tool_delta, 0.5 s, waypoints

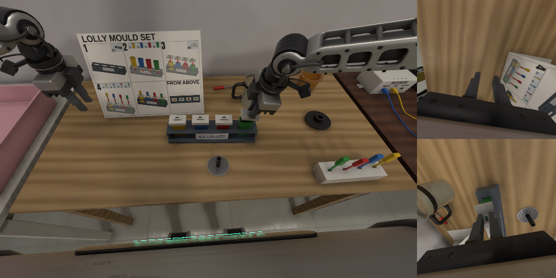R 141 385 355, -11 98 18, 0 18 -98, 13. L -384 358 366, 0 100 0, -1 0 100, 28. Base. Head -4 57. Camera 529, 0 84 55, 100 0 0

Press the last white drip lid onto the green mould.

R502500522500500500487 L500500500500500500500 B499500500
